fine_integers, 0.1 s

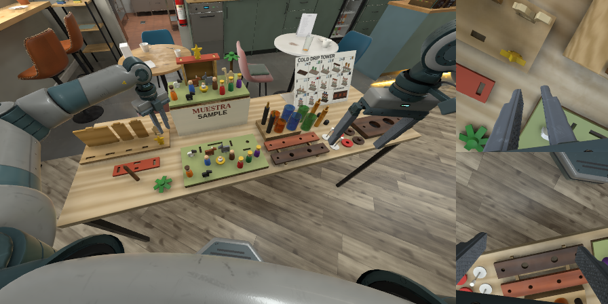R 479 -352 280, 0 0 -100, 0 100 0, 128. L 609 361 141, 0 0 -100, 84 -54 0, 27. Base. Camera 129 8 639, 60 7 -80, 11 -99 0
47928,-35197,28025,-2,-31404,-3,12800,60902,36077,14055,-27596,-15012,86,2651,0,0,0

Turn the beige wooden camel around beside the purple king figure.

47931,-35213,28019,5,-31408,4,12800,63884,40014,13954,-24340,-19919,-29,2651,3,2,2
